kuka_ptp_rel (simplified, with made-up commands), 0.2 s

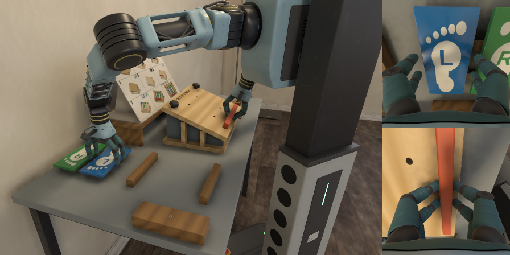R joints 67 26 -105 126 -139 74 63, 306 21 101, 23 24 -94, -66 -67 -34, 18, tips 19 -17 130, 19 17 131, -19 17 131, -19 -17 130. L joints 99 101 -134 94 -95 55 40, 284 558 43, 0 -1 -100, 70 71 0, 96, tips 19 56 131, 19 -56 131, -19 -56 131, -19 56 131. Torso joints 738. Base. Camera -518 616 499, 82 -40 -42, -44 -90 0

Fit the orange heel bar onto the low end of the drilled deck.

R: PTP_REL {A1 1.75, A2 2.09, A3 1.89, A4 3.77, A5 2.59, A6 1.79, A7 0.18}
R: GRIP(27.0)
R: SET_thumb({thumb_x -0.7, thumb_y -6.8, thumb_z 0.4})
R: SET_index({index_x 0.0, index_y 7.7, index_z 0.3})
R: SET_middle({middle_x 0.0, middle_y 7.2, middle_z 0.4})
R: SET_ring({ring_x 0.0, ring_y -6.5, ring_z 0.2})
L: PTP_REL {A1 -2.21, A2 -0.15, A3 1.64, A4 0.29, A5 0.17, A6 -0.62, A7 0.23}
L: GRIP(95.8)
